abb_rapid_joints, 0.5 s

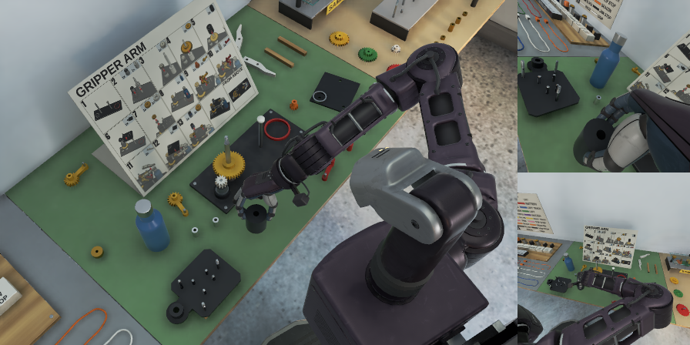R joints 94 38 -117 129 49 -35 66, 364 22 94, -20 17 -97, 64 77 0, 38, tips 12 12 105, 20 63 105, 5 64 105, -9 34 49, -18 33 44. Torso joints 608. Base. Camera -52 250 1022, 46 -26 -85, -50 -87 0
MoveAbsJ [94.0,37.8,-117.4,129.1,48.9,-34.8,65.8], vmax, fine, tool0;
g_MoveTo 38.4;
Set_thumb [12.4,12.2,104.6];
Set_index [20.4,62.8,105.1];
Set_middle [5.4,63.5,105.2];
Set_ring [-8.6,33.7,48.6];
Set_little [-17.9,33.0,43.9];
Set_torso [607.8];
Set_base [0.0,0.0,0.0];

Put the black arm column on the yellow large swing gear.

MoveAbsJ [117.8,37.5,-118.5,128.3,88.6,-30.5,43.0], vmax, fine, tool0;
g_MoveTo 23.4;
Set_thumb [13.8,34.3,99.5];
Set_index [19.0,51.7,103.0];
Set_middle [5.2,52.1,102.1];
Set_ring [-8.3,35.6,47.0];
Set_little [-18.1,34.9,42.3];
Set_base [-0.1,-0.1,0.0];
